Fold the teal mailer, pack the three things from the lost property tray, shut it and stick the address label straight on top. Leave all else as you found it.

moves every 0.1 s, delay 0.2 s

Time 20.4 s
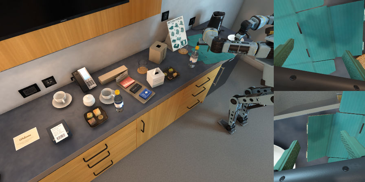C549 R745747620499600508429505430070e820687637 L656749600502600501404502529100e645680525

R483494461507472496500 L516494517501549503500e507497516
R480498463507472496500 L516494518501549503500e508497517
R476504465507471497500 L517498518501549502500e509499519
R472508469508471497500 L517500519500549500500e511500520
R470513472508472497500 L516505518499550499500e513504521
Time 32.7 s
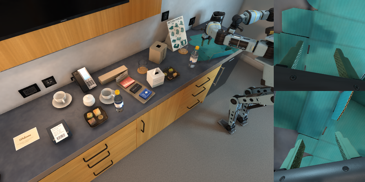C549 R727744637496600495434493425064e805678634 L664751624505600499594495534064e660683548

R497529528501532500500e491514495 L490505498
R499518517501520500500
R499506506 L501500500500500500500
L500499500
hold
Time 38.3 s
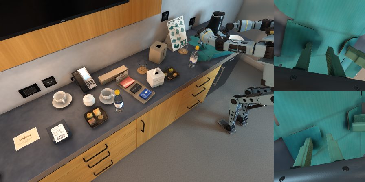C549 R701759642454587483418451472030e797696627 L677759634550585517573448544029e667697551

R520484507502499479500e478474495 L500477501498498500500e493486498
R522492508502498479500e477480491 L499479501491484500500e491483497
R522498508502498480500 L498480501483468501500
R520503507499498484500 L497480500479460502500
R517507506496498490500 L496480498477459502500
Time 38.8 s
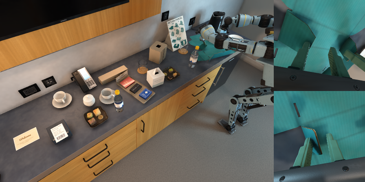C549 R710753646489598485406485469030e786686623 L677747635545588517561456566039e663689550

R512507503496498495500 L495480496476458502500e501477506
R505503501499499498470 L495480493476457502500
L492481489476456503500
L490484486477455503500
L488486486480454504500e497483497
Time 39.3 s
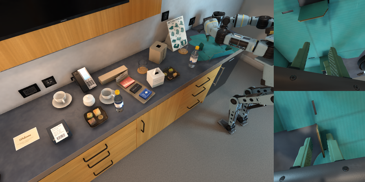C549 R715755648499598481406493467016e781687620 L674737632530595506491496600039e662678552

L487489485484453506500e492483492
R500500500503500500500 L486490483486453508500e490486488
R500499498508500501500 L485492482487453508500e492485491
R501498496513500503500 L487499486487454507500
R502497495516501505500 L490505491488457507500
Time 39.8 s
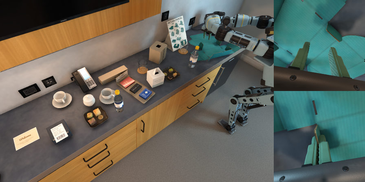C549 R715755647499599487406494467002e785686622 L666731623516599497417515554039e659670548

R503498494518500506500 L494512496488457507500
R503498492521500507500 L497517501487455508500
R504498491523500508500 L501517504489462507500
R504499490524499509500e510485507 L502509503495480504500e510502511
R503500490524499508500
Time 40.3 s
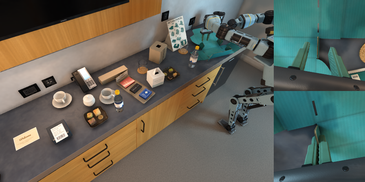C549 R717753643487597523406495466002e798679631 L664737621509598485403505476039e664672554

R503501490522499507500
R502501493517499505500
R501501497509500503500
hold
hold
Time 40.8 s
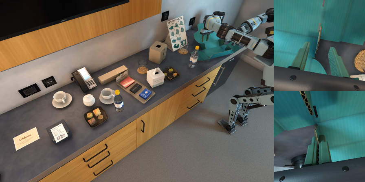C549 R718753639476582552407496463002e799676632 L664737622509598485404504471039e664671554

L501510499499500500500
L502520498
L503525497499500499500
L503523498499500499500
L503523498
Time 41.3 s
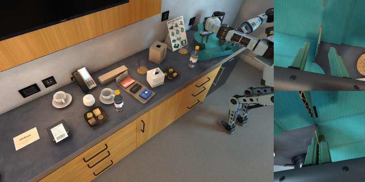C549 R718753639476582552407496464002e799676632 L664744621509598484404504471039e665675554

L504522498499501500500
L502514498
L500504500500500500460
L499500500
L500500500
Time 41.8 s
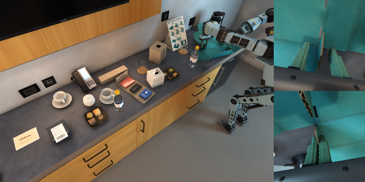C549 R718753639476582552407496464002e799676632 L665752620509598482404504472030e666680555

hold
hold
hold
R499501501500500500528
hold
hold
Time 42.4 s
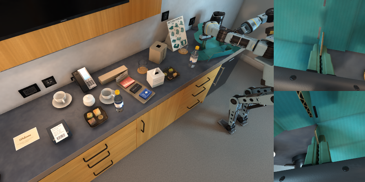C549 R718753639477582552407496464002e799676632 L665752620509598482404504471002e666680555

hold
R500496498
R504481493496500500500e507485504
R510465488492500499500e514474507 L500501500502500501500
R520461489490500498500e524473510 L501501498507499503500e485490486
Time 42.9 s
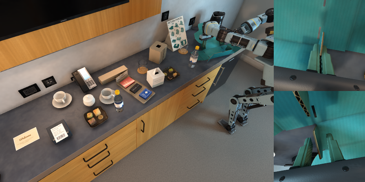C549 R719752638477582552407496464030e799674632 L665752620510598482404504471002e667680555

R529468494489499497500e533478511 L502501495514499506500
R537483503489500497500e539487511 L502502493519499507500
R541497509490500497470 L503503491522500507500
R544504512490500497500 L504504491524500508500
R546508512489500497500 L505505491525500508500
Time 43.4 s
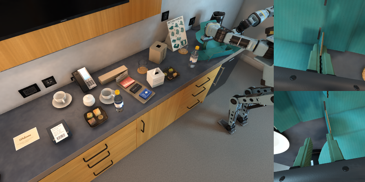C549 R733737636480591536407493465030e818665638 L666753618501600503404501471002e654674541

R544514509489500498500e544505503 L505505491523501507500
R541523505490500498500 L504506492521501506500
R535533500490500497500 L503506494517500505500
R528538495490500497500 L502505496513500503500
R517528496493500498500 L501504499508500502500
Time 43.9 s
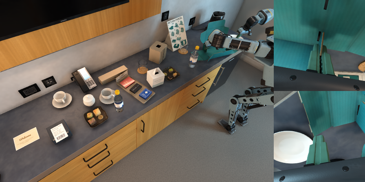C549 R756745641483597518407490466000e839670639 L668756613487589543404500471002e645677524

R507511498 L500504500
R501501500
hold
hold
hold
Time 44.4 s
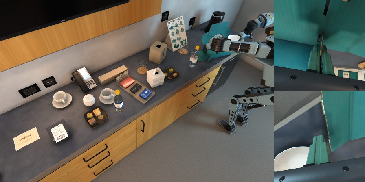C549 R762754639486598510406490467000e842674639 L668758612485585551404500471002e645679522

hold
hold
L499501501
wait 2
R499518501499500496500e487505501
R498533501499500493500e476512501
R495526500501500495500
